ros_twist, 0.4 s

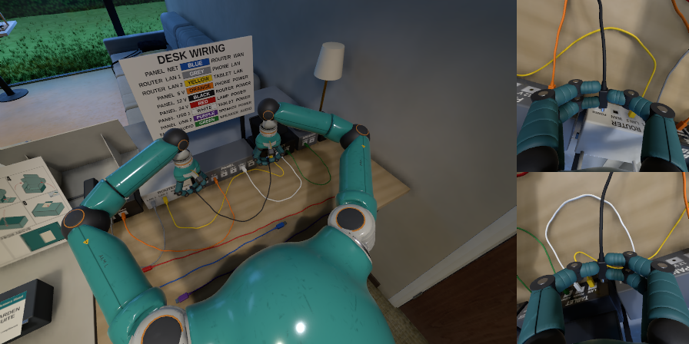R 504 -239 127, 0 0 -100, 36 93 0, 6, tips 0 -13 129, 12 10 130, -12 10 130. L 533 56 105, 0 -1 -100, -25 97 -1, 6, tips 0 13 129, 12 -10 131, -12 -10 130. Base. Camera -46 109 754, 61 -34 -72, -50 -87 -1

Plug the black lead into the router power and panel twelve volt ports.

right_twist: {linear: {x: 0.037, y: 0.189, z: -0.068}, angular: {x: 0.01, y: 0.02, z: 0.60}}
right_gripper: {position: 0.000}
right_thumb: {thumb_x: 0.000, thumb_y: 0.000, thumb_z: 0.000}
right_index: {index_x: 0.000, index_y: 0.000, index_z: 0.000}
right_middle: {middle_x: 0.000, middle_y: 0.000, middle_z: 0.000}
left_twist: {linear: {x: 0.067, y: 0.037, z: -0.127}, angular: {x: 0.00, y: -0.01, z: -0.60}}
left_gripper: {position: 0.000}
left_thumb: {thumb_x: 0.000, thumb_y: 0.000, thumb_z: 0.000}
left_index: {index_x: 0.000, index_y: 0.000, index_z: 0.000}
left_middle: {middle_x: 0.000, middle_y: 0.000, middle_z: 0.000}
cmd_vel: {linear: {x: 0.000, y: 0.000}, angular: {z: 0.000}}
